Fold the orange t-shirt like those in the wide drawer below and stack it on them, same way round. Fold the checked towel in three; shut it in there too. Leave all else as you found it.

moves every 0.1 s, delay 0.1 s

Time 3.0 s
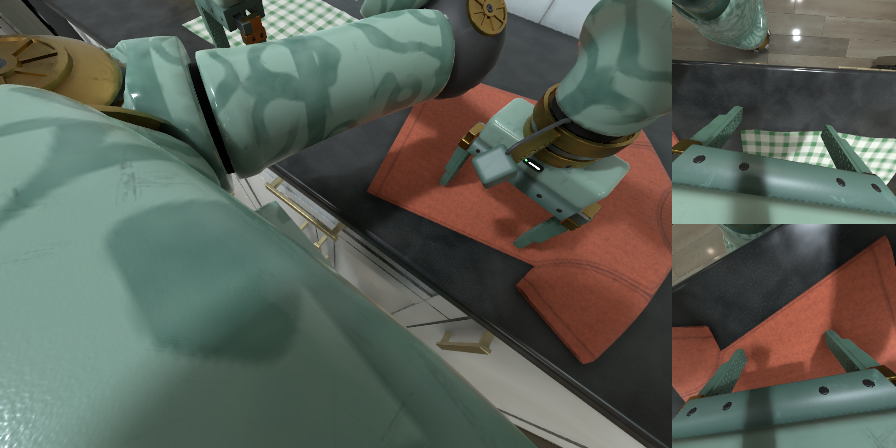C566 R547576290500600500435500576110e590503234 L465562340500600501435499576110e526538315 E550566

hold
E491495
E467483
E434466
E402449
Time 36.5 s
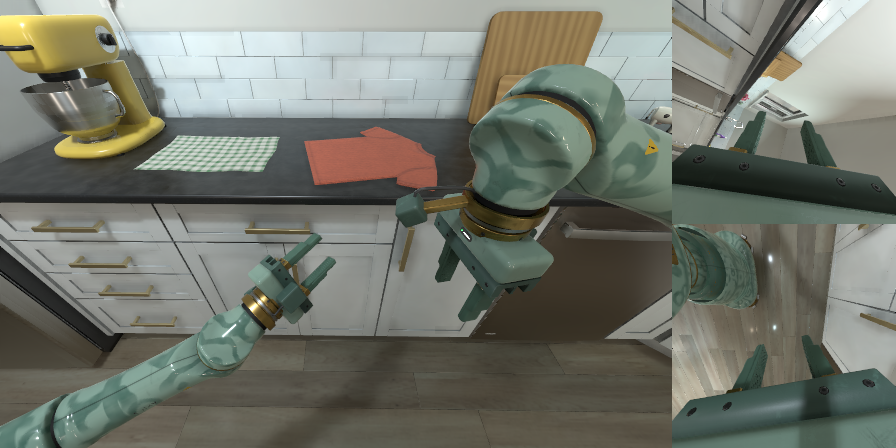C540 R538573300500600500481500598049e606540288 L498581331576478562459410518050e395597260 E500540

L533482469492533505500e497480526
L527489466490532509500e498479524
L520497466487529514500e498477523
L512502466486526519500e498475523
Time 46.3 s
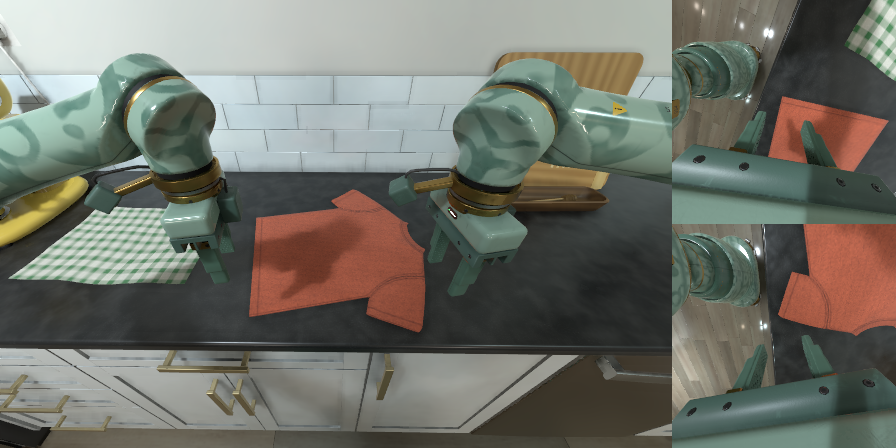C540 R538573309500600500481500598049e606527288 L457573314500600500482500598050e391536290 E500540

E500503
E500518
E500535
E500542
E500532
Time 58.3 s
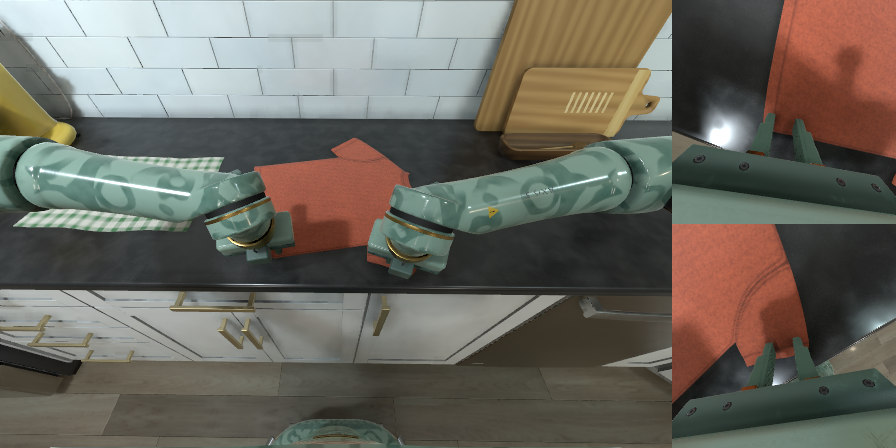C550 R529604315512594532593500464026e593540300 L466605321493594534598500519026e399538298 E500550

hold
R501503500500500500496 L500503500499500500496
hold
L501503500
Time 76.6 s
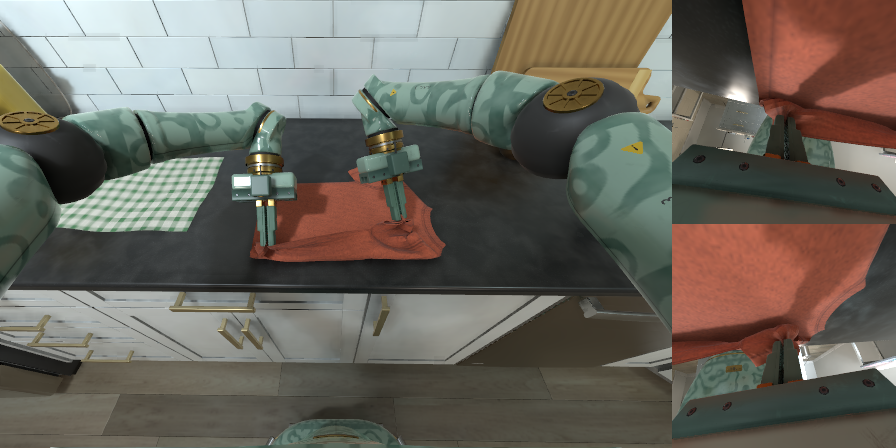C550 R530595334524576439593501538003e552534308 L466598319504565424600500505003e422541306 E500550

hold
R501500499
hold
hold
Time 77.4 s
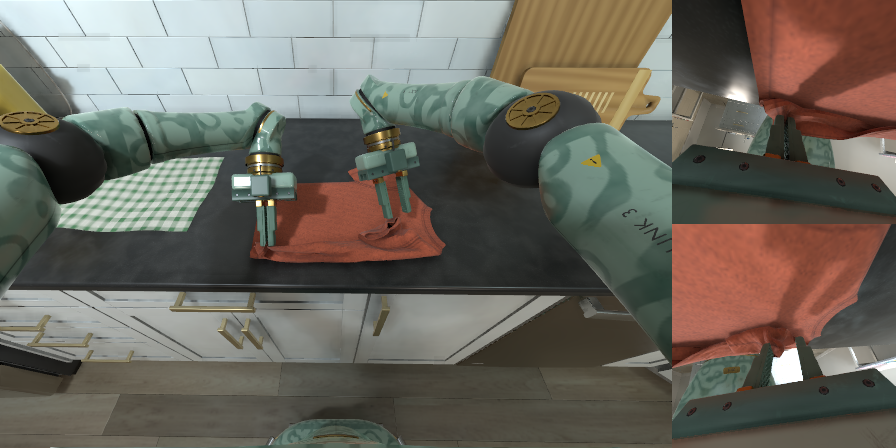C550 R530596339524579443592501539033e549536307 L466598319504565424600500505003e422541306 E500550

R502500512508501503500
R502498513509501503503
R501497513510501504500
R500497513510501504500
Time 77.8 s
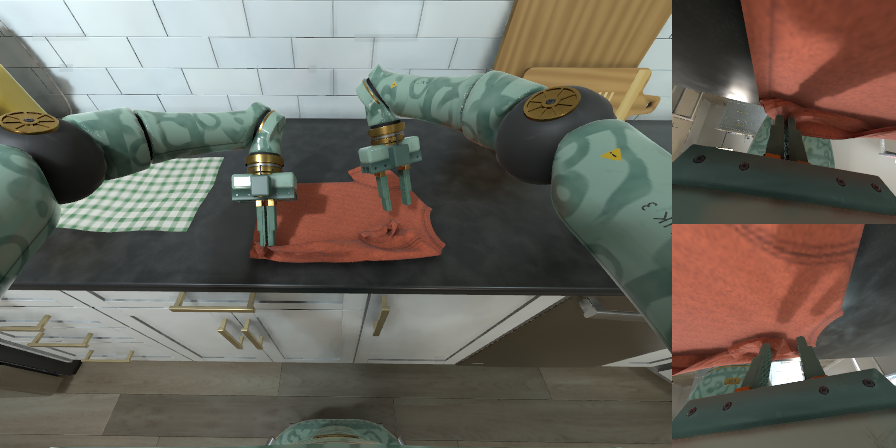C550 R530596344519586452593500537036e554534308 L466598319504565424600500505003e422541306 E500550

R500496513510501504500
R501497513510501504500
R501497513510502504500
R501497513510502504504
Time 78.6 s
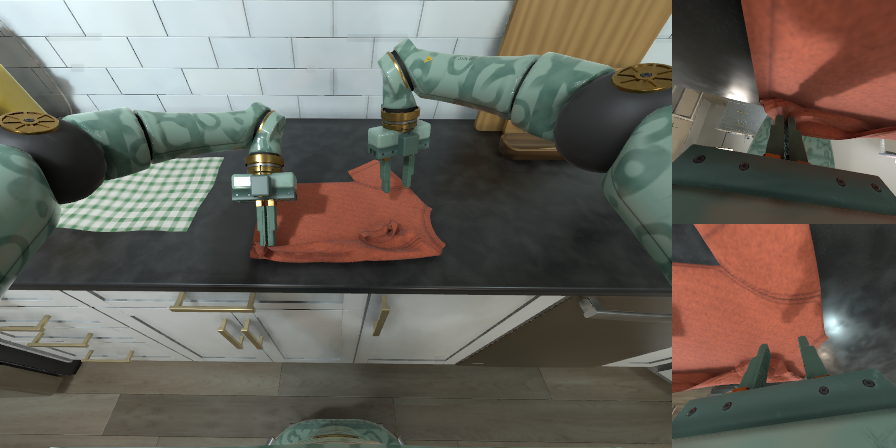C550 R531593355508597477594501534040e566531307 L466598319504565424600500505003e422541307 E500550

hold
R500499499
L500499499500500500510
R500497497501501500500 L500499500500500500505
R500495494501503501497 L500499502
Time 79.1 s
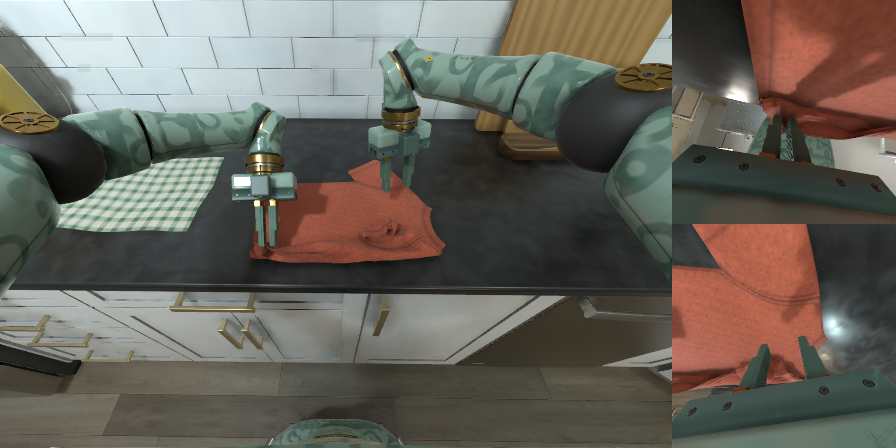C550 R531593355508597477594500534040e567530307 L466598319504565424600500505011e422541307 E500550

R500493493501504501500 L500499503500500500505
R500494493501503500500 L500499503500500500515
R500496491501503500500 L500498504501500500500
R500497489502504501496 L500498505503500500510
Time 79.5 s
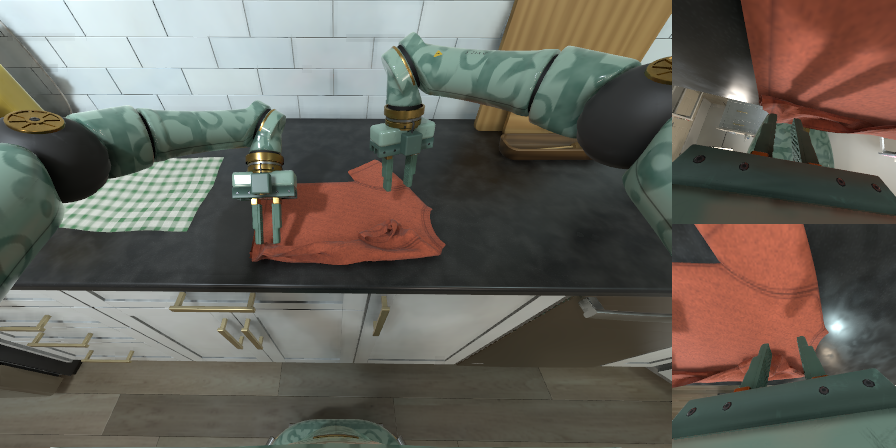C550 R531591352506598479596500529037e572529306 L466597321504565424600500505021e424540307 E500550

R500497488502503501500 L500497505504500501500
R500496488502503501500 L500497504504500501500
R499497488502504501500 L499496502505500500500
R500499487502504500500 L499495500507500500500
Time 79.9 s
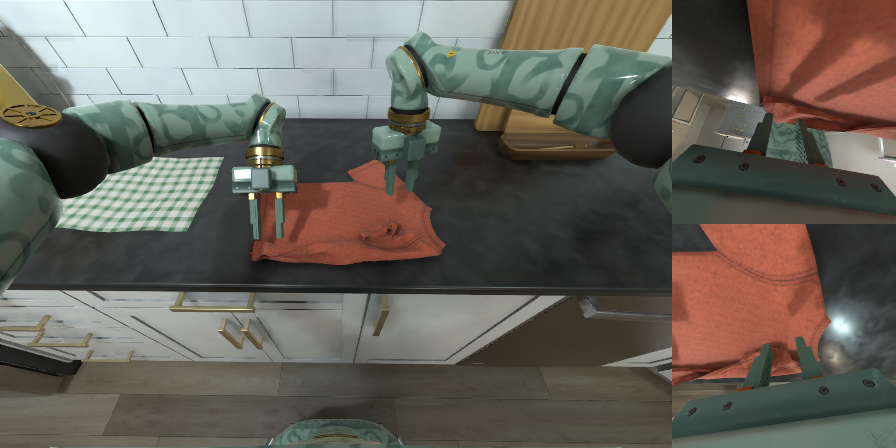C550 R531589346504598482597501523033e579528305 L466596323504570428600500505031e423538307 E500550

R499500486502503500500e515505496 L500494499508500500500
R499500486503503501497 L500493499509500501500
R500500486503503501500 L500493500509500501500
R500499486502503501500 L500493500508500500500
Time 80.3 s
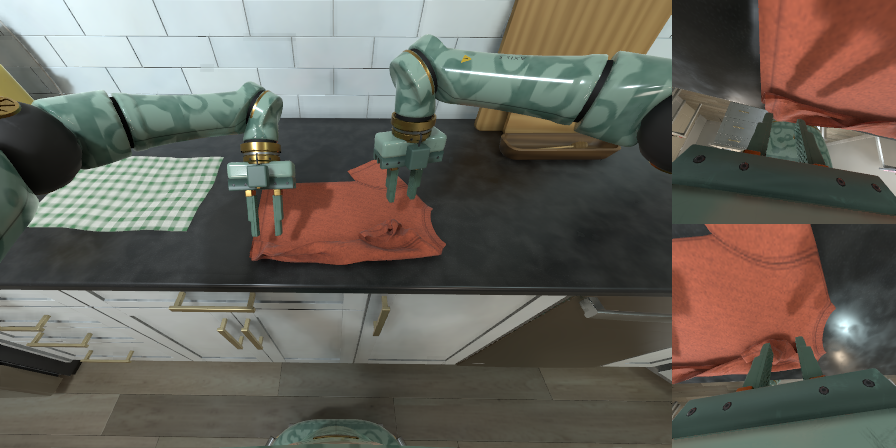C550 R531589341502599486598500519030e586529302 L466593323503578437600500505031e417535305 E500550

R499499486502504501500 L499494499508500500500
R499500487502504500500 L499494499508500500500
R500500486502503500500 L500493500508500500500
R500500486502503501497 L500493500508500501500
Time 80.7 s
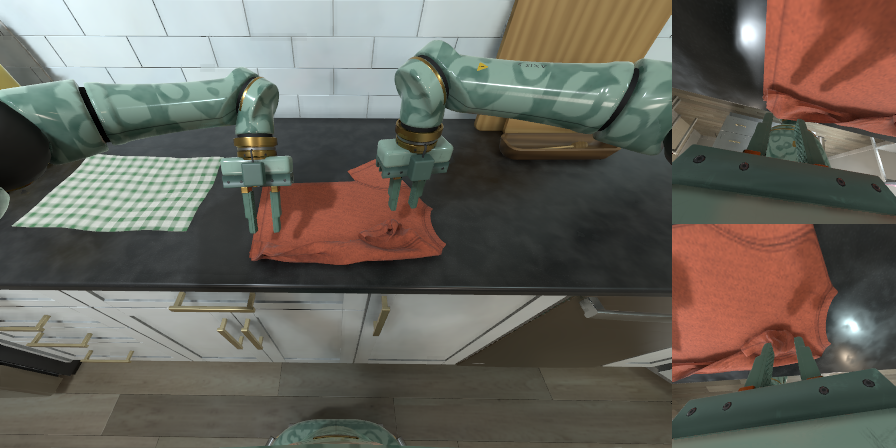C550 R531589335501599489599500513030e591530301 L466591323503585447600500505031e412533303 E500550

R500500486502503501500 L500493499508500501500
R500500488502503500500 L500494499508500500500
R499499492502502500500 L499496500
hold
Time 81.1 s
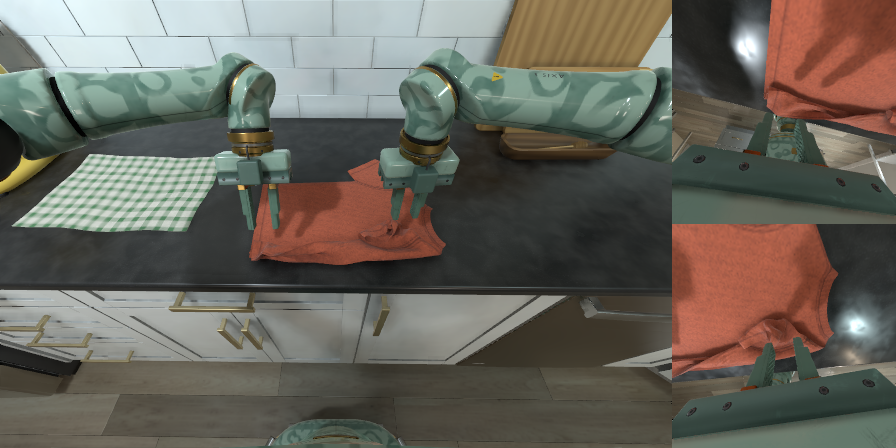C550 R531589330500600493600501509027e594530299 L466588323502591458600500505031e408531302 E500550

L500500499500500500500
L500500499
hold
hold
hold
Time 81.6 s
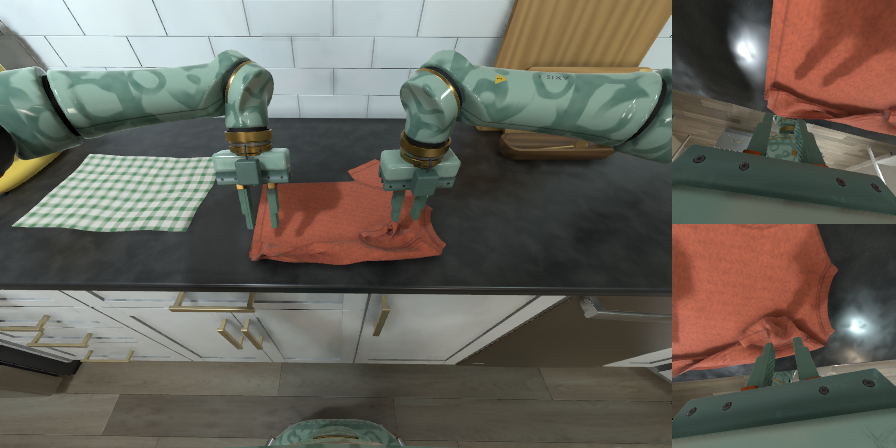C550 R530589330500600493600501509027e594530299 L466588323502591458600500505031e408531302 E500550

R498501495501501500503 L501501493505501500500
R495502490502501500500 L501503487510501501500
R494501488503501500500 L500503485511500501500
R494501489503502501500 L501503485511500500500
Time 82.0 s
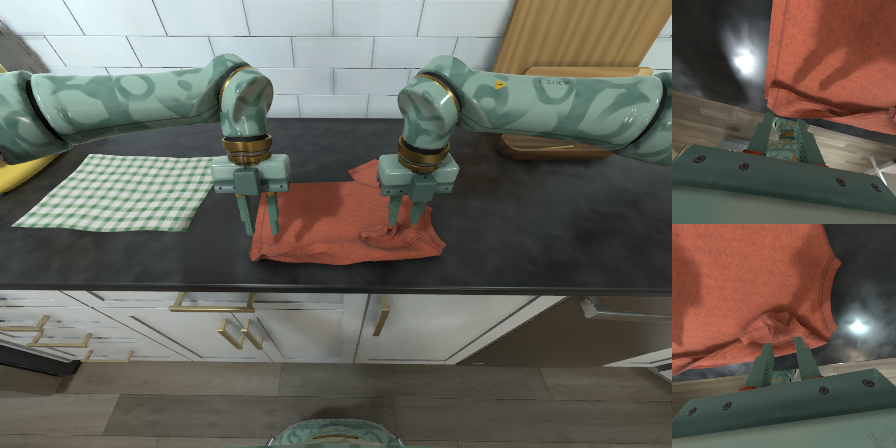C550 R529590326500600496600501507030e595531299 L466589319501595469600500504031e404531300 E500550

R495503489503502501500 L501504485511501500500
R495503489502502500503 L501503486511501501500
R494501489502502500500 L501502486512500501500
R494502489503501500500 L501504486511500500500
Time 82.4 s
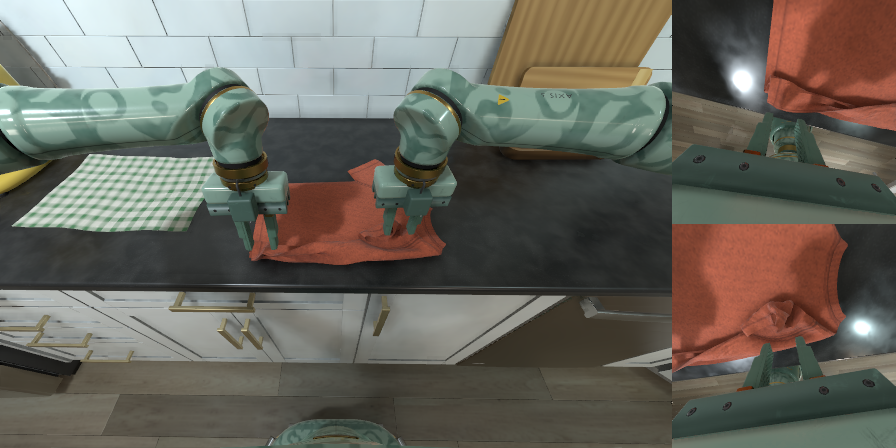C550 R526591322499600500600501504033e595532299 L467591313500599486600500504031e398532297 E500550

R496509492502501500500 L500510489508500500500
R498516496 L500516494506500500500
R499519498 L500519496506500501500
R499517499 L500518496505500501500
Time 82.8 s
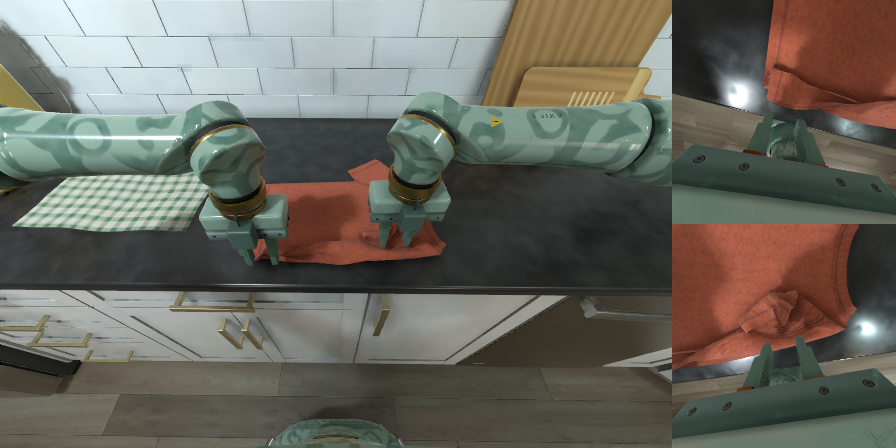C550 R525597320499600502600501503033e595536299 L467597309500600497600500504031e397535296 E500550

R499511502 L500511499503501500500
R500503507 L500504505
R500500510 L500500508
R500500510 L500499507
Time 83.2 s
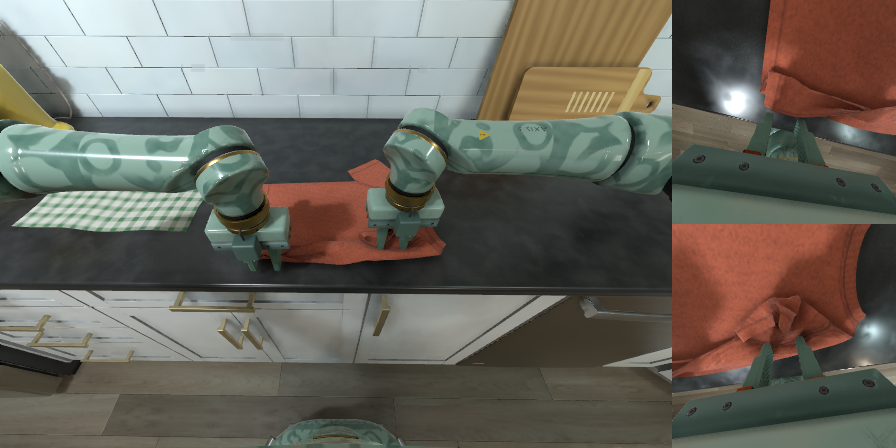C550 R525600323499600501600501503033e594538300 L467600311500600500600500503031e397537296 E500550

R500500509 L500499507
R500500509 L500500507
R500500510 L500500507
R500500510 L500500507
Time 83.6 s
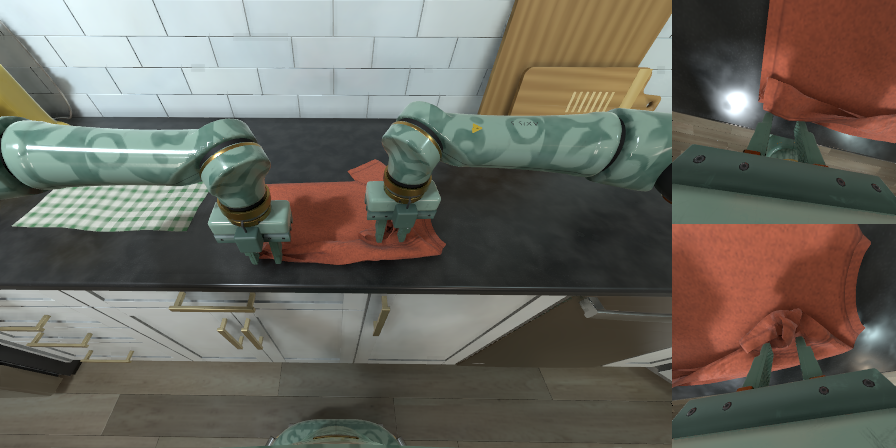C550 R525600327499600501600501503033e593538300 L467600314500600500600500503031e398537297 E500550

R500500509 L500500507
R500500509 L500500506
R500500510 L500500506
R500500510 L500500507
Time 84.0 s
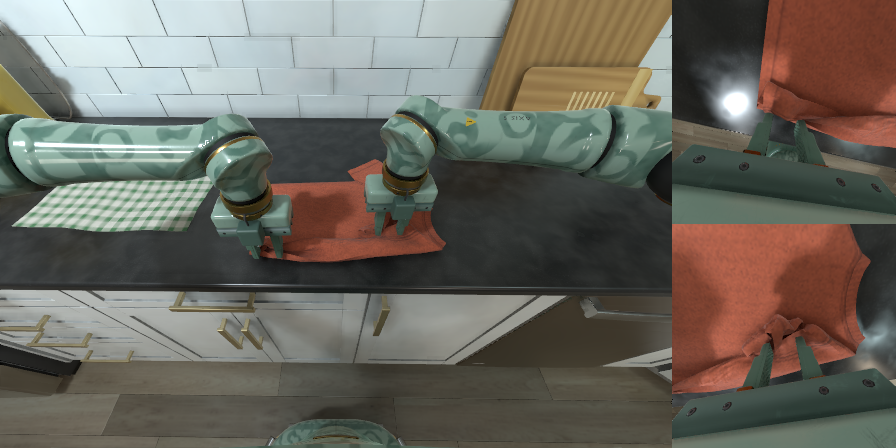C550 R525601331499600501600501503033e591538301 L467601317500600500600500503031e398536297 E500550

R500500510 L500500507
R500500510 L500500507
R500500510 L500500508499499500500
R500500511499500500500 L500500509
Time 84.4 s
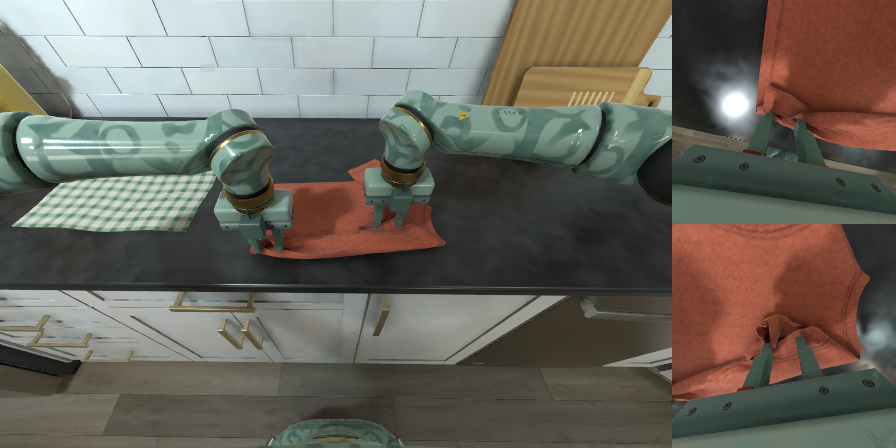C550 R525601336499600501600501503033e589538302 L467601321500600499600500503031e399536298 E500550

R501500511 L500500508498500500500
R501500511499500500500 L500500508
R500500511499500500500 L501500508498500500500
R500500511499500500500 L501500509498500500500
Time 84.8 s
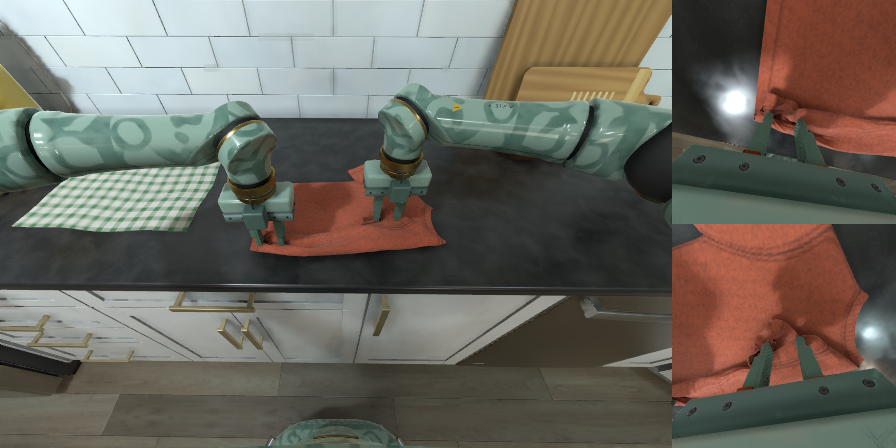C550 R525601341499600499600501503033e586538303 L467601325500600496600500503031e401536299 E500550

R500500512499500500500 L500500509498500500500
R500500511499500500500 L500500508498500499500
R500500511499500500500 L500501508498500499500
R500500511499500500500 L500501509498500500500
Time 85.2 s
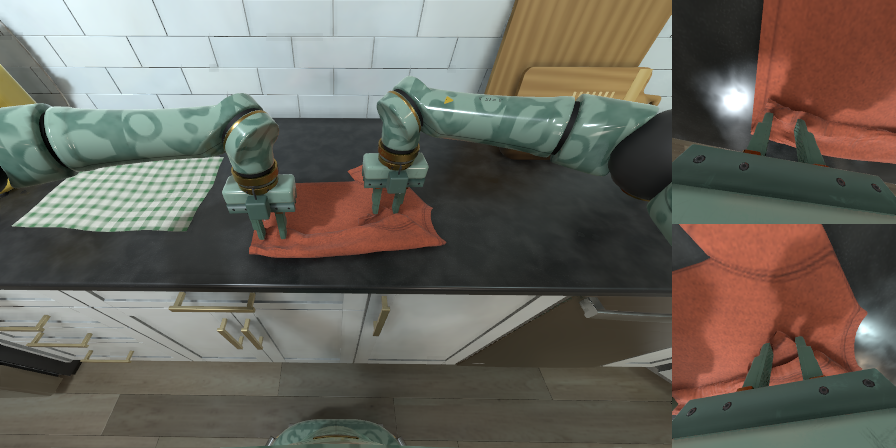C550 R525601346499600497600501503033e583538304 L467601329501600493600500503031e403537300 E500550

R500500512499500500500 L500500509498500500500
R500500512499500500500 L500500508498500500500
R500500511499500500500 L500500508498500500500
R500500511499500499500 L500500508498500500500
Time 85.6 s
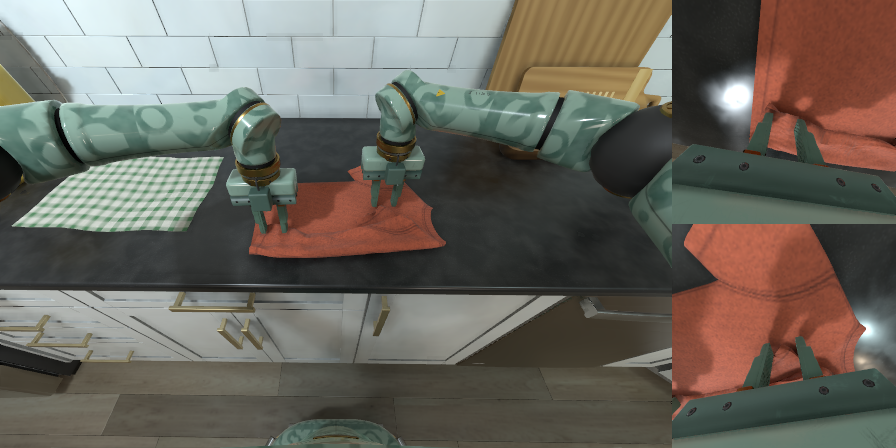C550 R525601352499600495600501503033e578538306 L467602333500599489600500503031e406537301 E500550

R500500511499500499500 L500500509498500500500
R500499511499500500500 L500499509498500500500
R500493509 L500494507
R500487506 L500489505
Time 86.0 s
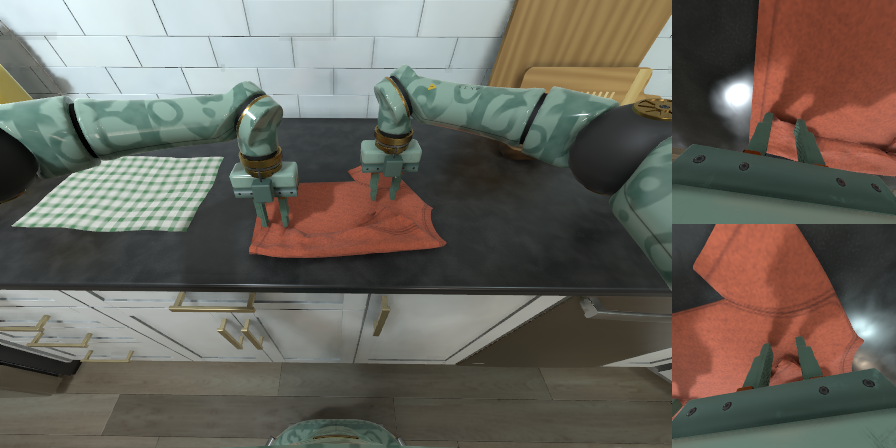C550 R525601357499600493600501503033e573537306 L467601337500599486600500503031e409536302 E500550

R500483505500500500500 L500487505
R501483505 L500487505
R501485505 L500486505
R500485505 L501487504
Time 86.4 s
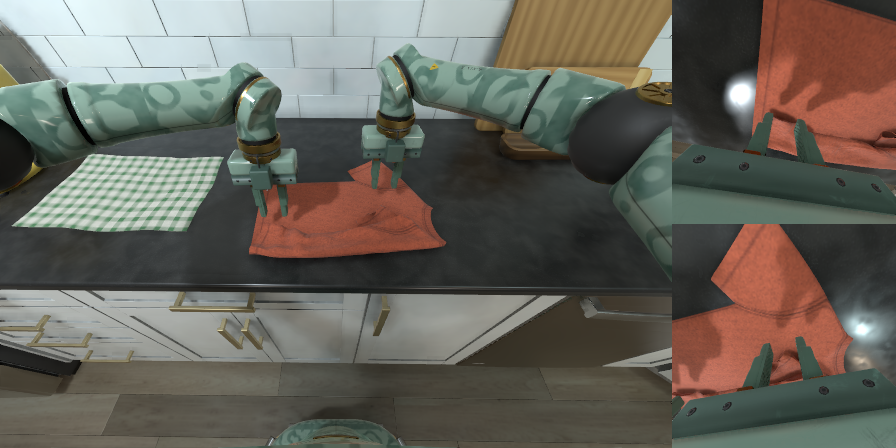C550 R525593359499600493600501503033e571533307 L467594340500599487600500503031e410533303 E500550

R500490502 L500492502
hold
hold
hold
R498500494501494500500 L501500497501500500500
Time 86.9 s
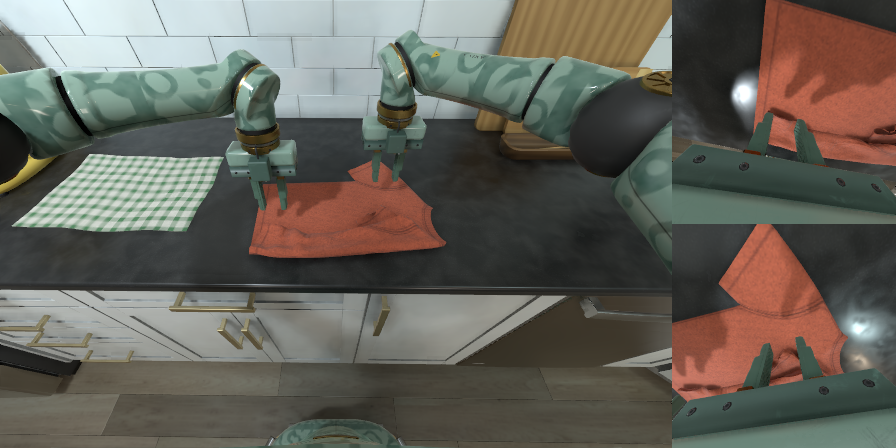C550 R525591360499600493600501503033e570532307 L467593340500599486600500503031e410532303 E500550

R497501488502488500503 L501500494502500500503
R497501486502486501500 L501501492503500500500
R497500487502485501503 L501501492503500500500
R496501487502485500500 L501501493503500500500
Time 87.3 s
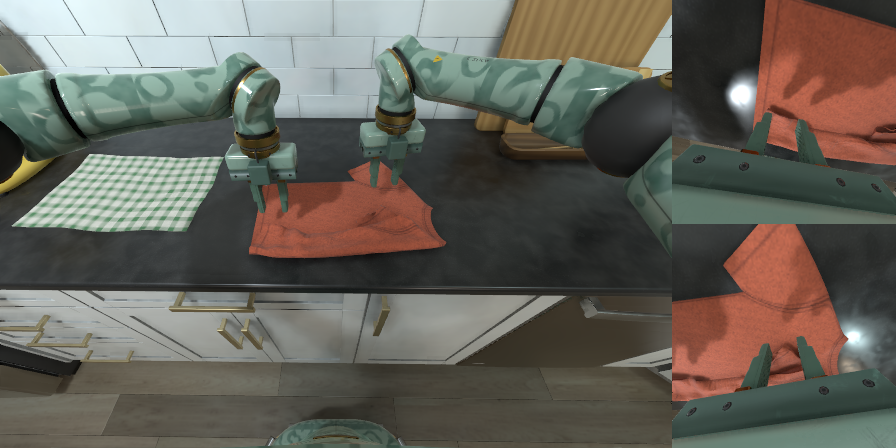C550 R524592355500600495598501521037e575531306 L467594338500599490600500503034e408532302 E500550

R496501487501486500500 L500501494503500500500
R496501486501486501500 L500501493503500500500
R497501486502486501503 L501500493503500500504
R497501487502486501500 L501500493503500500500
